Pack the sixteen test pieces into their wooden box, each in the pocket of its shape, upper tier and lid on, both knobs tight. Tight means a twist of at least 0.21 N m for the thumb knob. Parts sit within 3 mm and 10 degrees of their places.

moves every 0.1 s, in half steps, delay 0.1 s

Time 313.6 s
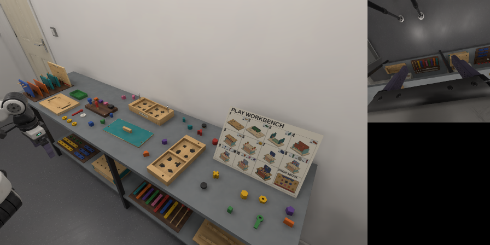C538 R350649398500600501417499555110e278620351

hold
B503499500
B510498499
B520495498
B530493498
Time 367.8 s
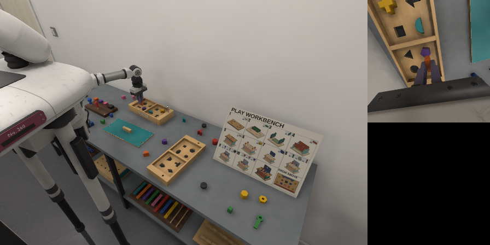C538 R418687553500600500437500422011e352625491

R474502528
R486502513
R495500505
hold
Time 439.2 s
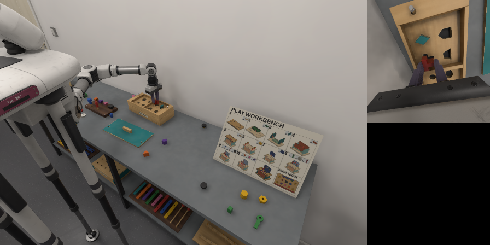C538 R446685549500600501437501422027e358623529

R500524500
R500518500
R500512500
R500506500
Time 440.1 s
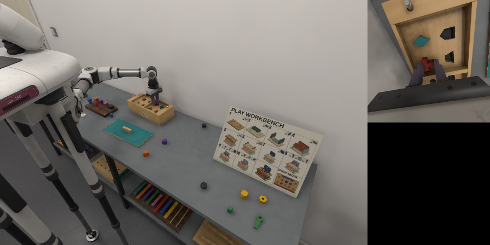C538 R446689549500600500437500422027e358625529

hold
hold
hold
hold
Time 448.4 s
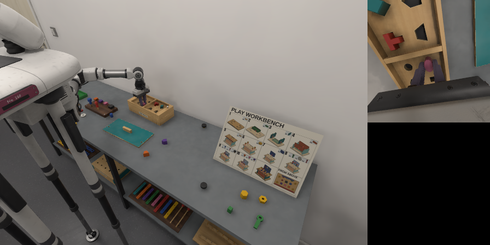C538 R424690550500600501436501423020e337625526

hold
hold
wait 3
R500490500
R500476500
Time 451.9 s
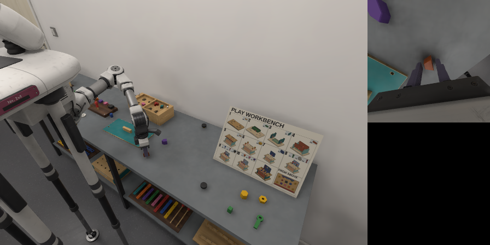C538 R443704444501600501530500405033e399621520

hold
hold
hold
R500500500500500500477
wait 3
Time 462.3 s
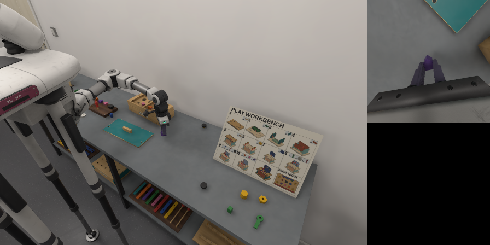C538 R467686471501600501463500593021e393628523

R487452544500422500500
R486474548500416502500
R486490548500414502500
R486498548500414500500
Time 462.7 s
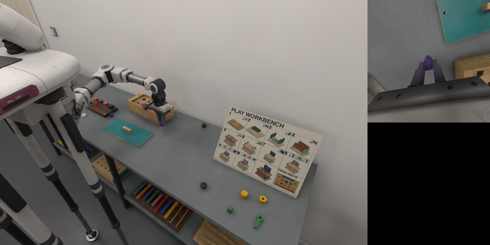C538 R464677480500600501418500557021e386621525

R484500547500414500500
R484500547500414500500e465500508
R486500548500414500500
R486500548500414500500
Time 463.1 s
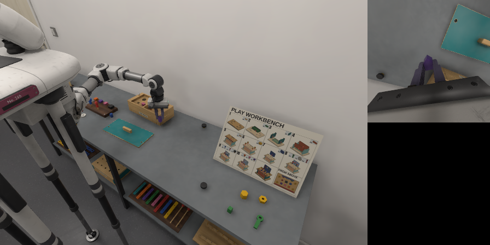C538 R460677491500600500400500496021e378620527

R484500547502414500500
R484500547502414500500
R486500548500414500500
R486500548500414500500
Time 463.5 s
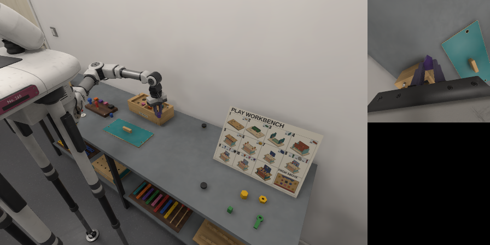C538 R457677501500600501423501436021e371618528

R484500547500414500500
R484500546500414498500
R486500548500414498500
R486500548500414500500
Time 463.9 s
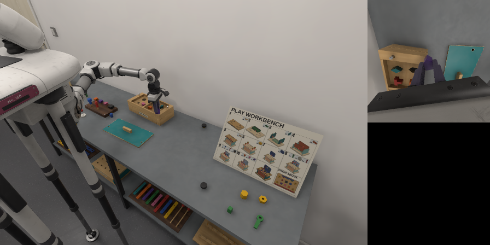C538 R454677511501600501478501402021e365616528

R484502547502414500500
R484504547502416500500e482498499
R486506546500418500500
R488510540500424500500
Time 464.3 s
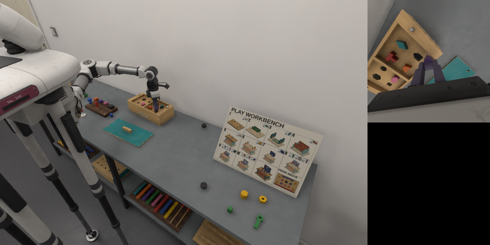C538 R451678522500600501541501409021e360614528

R489510536500436500500
R492510525500454500500
R494508515500472500500
R498504508502486500500
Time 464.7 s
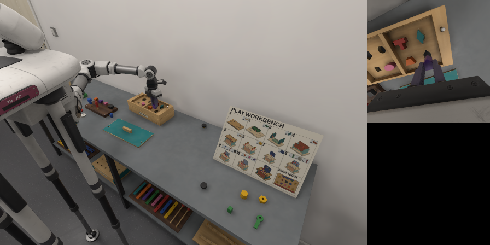C538 R448680529500600501575500434021e358614528

hold
R500500498500500500500
hold
R500500500
hold
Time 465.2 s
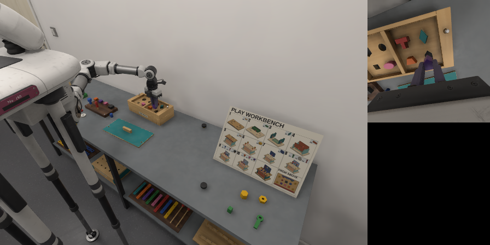C538 R448680529500600501577501437021e358614528

hold
R500506500
R500512500
R502520500
R502526500
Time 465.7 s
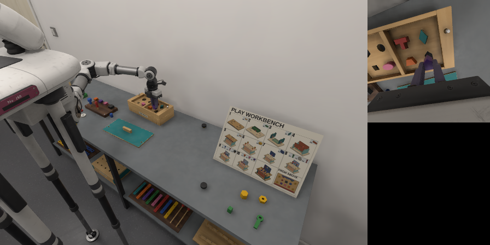C538 R448682529500600501577501437021e358615528

R500530500
R500528498
R500524498
R500518500
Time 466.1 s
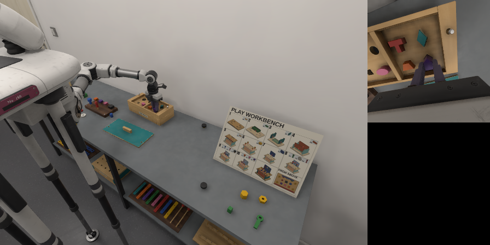C538 R449688529500600501577501437021e358618528

R500512500
hold
hold
R500502500500500500515
R500502500500500500507
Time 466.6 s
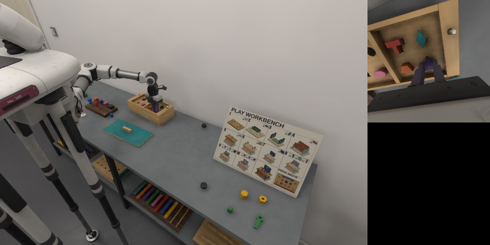C538 R449690529500600501577501437021e359619528

hold
hold
hold
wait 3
R500488500
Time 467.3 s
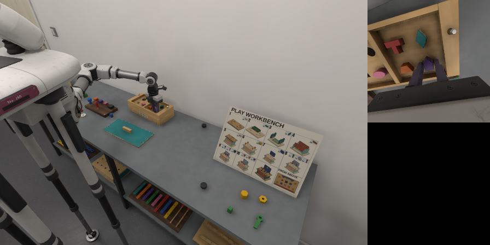C538 R449690529500600501577501437028e359619528

R498476501
R494462500500496500500
R485456502498492500500
R464468505500478500500
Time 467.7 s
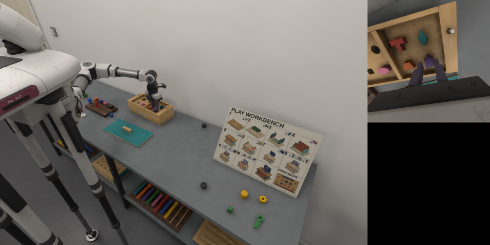C538 R448685529500600501578501437028e358617528

R438486509500464500507
R415496511500450500500
R398500513500440500500
R389500515498436500500e394492471
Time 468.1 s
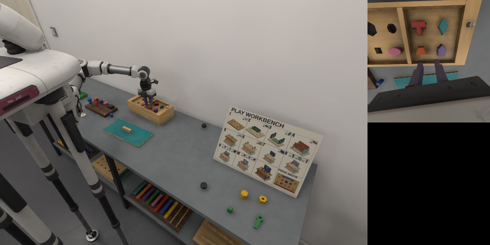C538 R433681532500600501593500464028e339612525

R387502514498434500500e393498464
R387510514500434502500e401494458
R389518515500434502500
R389524515500434500500
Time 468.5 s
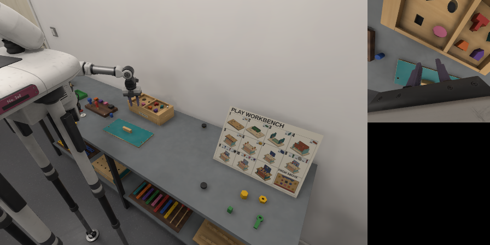C538 R411682535500600501600500507035e322611518

R389530515500434500500
R389534515500436502500
R391534513498438501500
R402530512500442500500
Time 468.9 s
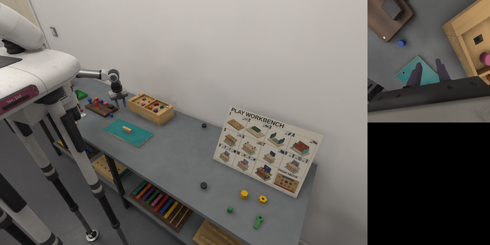C538 R386688538500600501584499554035e303611506

R416526512500450500500
R442518508500466500500
R464512505500480500500
R483508504500490502500
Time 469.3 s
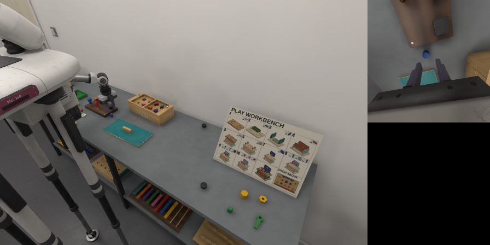C538 R368694541500600501559499581035e293612496

R493504502
hold
hold
hold
hold
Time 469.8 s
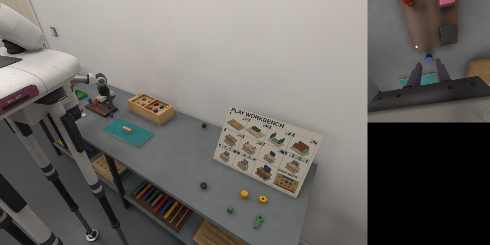C538 R366695541499600501555500583035e292612495

hold
R502506500
R502512500
R502524500
R500534498e499528506
R500534498e495528503
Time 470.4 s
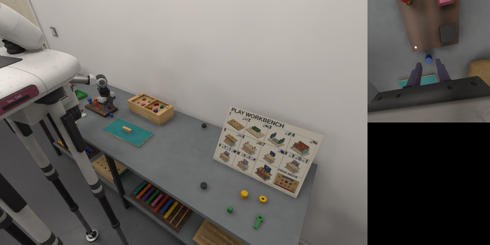C538 R366698541499600501555500583035e292613496

R500528500e501514504
R500518500e500506502
R500510500
hold
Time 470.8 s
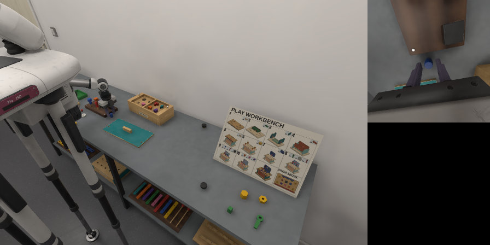C538 R366704541500600501556500583035e292618497

hold
hold
hold
hold
R500500500500500500477
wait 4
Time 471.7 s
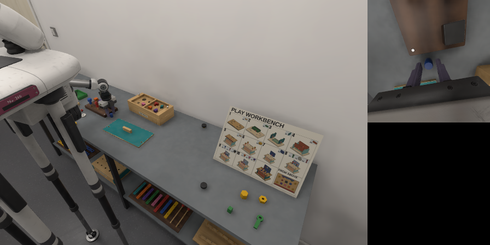C538 R366704541499600501555500583021e292618497

hold
hold
hold
hold
R500500500500500500490
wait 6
R500490500
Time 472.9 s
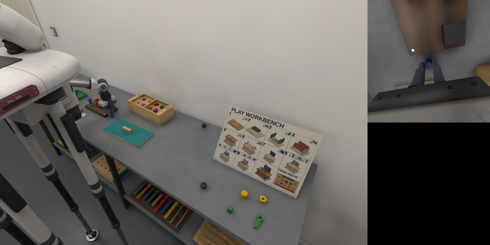C538 R366704541499600501555500583019e292618497

R500474500
R501446502
R508422502
R527412507
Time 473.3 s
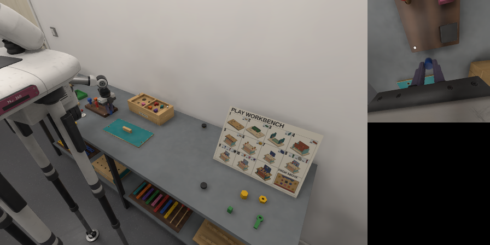C538 R367696541500600501555499583019e292614496

R550414515500502500500
R578432526500504500500
R597454531500504500500
R607476534500504500500
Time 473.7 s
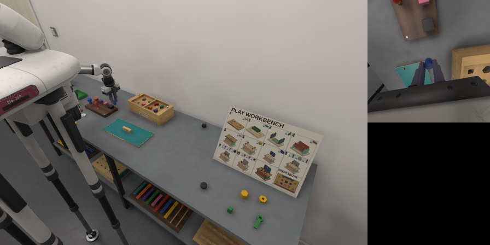C538 R380679545500600501557499582019e299606500

R609492534500506500500
R611500533500506500500
R611500533
R611502535502504499500
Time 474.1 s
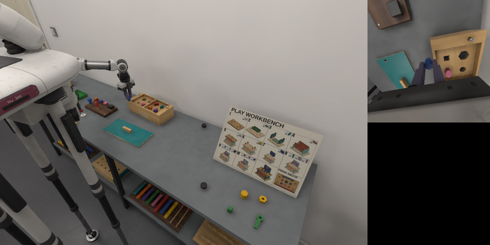C538 R407677553499600500560500580019e324606518

R607504534502506499500
R597508531500506498500
R584512526500504500500
R561514520
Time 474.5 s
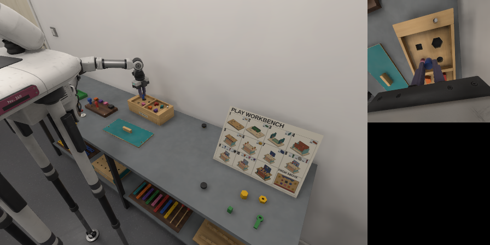C538 R426678558500600500563500578019e340609524

R538512514502502499500
R517506506
hold
R500502500
